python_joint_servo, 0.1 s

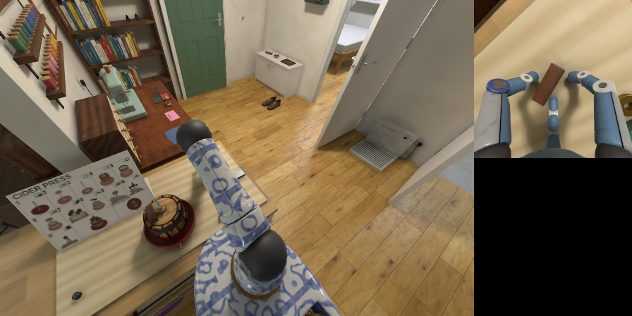R joints -3 61 -16 89 43 13 113, 648 -99 39, 35 -10 -93, -86 -43 -27, 54, tips 0 -35 147, 30 18 148, -29 18 147. Torso joints 595. Base. Camera 5 108 856, 55 -36 -75, -55 -83 0
arm.servo_j([-0.052, 1.071, -0.279, 1.556, 0.751, 0.225, 1.964])
arm.gripper.move(0.054)
arm.move_thumb(0.000, -0.035, 0.147)
arm.move_index(0.030, 0.018, 0.148)
arm.move_middle(-0.029, 0.018, 0.147)
torso.move(0.595)
base.move(0.000, 0.000, 0.000)

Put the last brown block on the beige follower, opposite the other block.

arm.servo_j([-0.095, 1.109, -0.366, 1.472, 0.726, 0.382, 2.031])
arm.gripper.move(0.060)
arm.move_middle(-0.036, 0.023, 0.149)
